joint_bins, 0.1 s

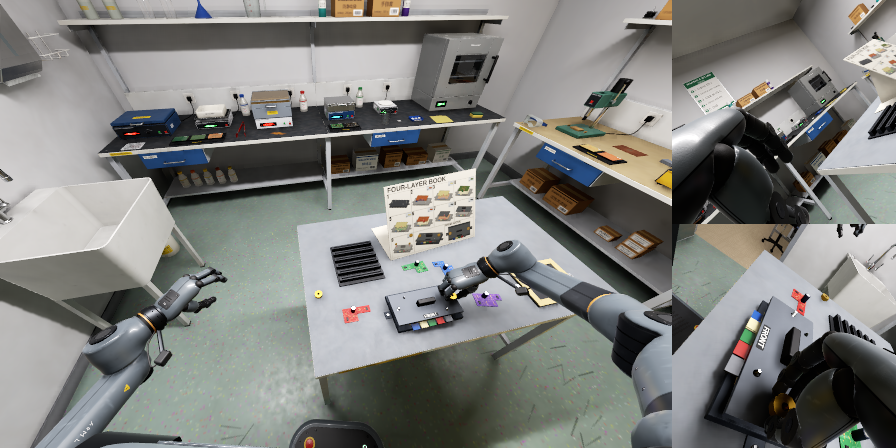R joints 40 58 -73 44 -44 69 56, 513 -369 57, -1 0 -100, -7 100 0, 20, tips 17 29 123, 25 65 124, 6 66 124, -13 40 66. L joints -35 42 2 102 -33 29 65, 438 361 172, 58 -27 -77, -69 32 -64, 46, tips 17 -15 123, 26 -78 125, 6 -78 125, -13 -40 67. Torso joints 844. Base. Head 3 45. Camera 132 3 751, 71 3 -70, 5 -100 0

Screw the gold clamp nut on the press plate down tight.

123 134 132 138 131 117 138 6 128 131 126 128 126 127 128 126 127 128 128 127 128 128 128 128 128 128 128 123 128 128 128 128 128 128 128 128 128 128 128 128 128 128 128 128 128 128
